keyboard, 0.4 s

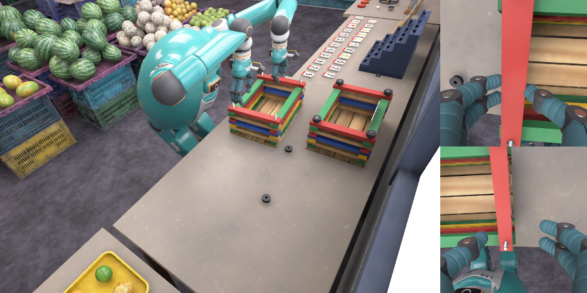R 28 564 846, 0 100 -1, -51 -1 -86, 61, tips 0 -40 145, 12 39 146, -12 38 146. L 196 649 1081, 3 100 3, -52 4 -85, 22, tips 0 20 145, 12 -20 146, -12 -20 146. Base. Camera 1585, -7 69 72, 99 10 0

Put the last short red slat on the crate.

L> r3 z5 thumb 0 24 10 index 0 -21 7 middle 0 -20 6
